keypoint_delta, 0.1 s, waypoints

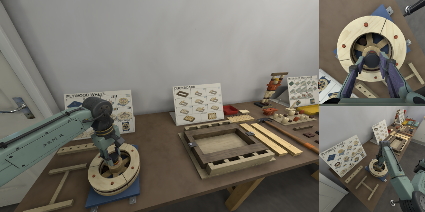R -204 423 301, -1 100 0, -46 0 -89, 39. Base. Camera 534, 0 49 87, 100 0 0

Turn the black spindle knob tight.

R500500499489499461510500542 B500500500
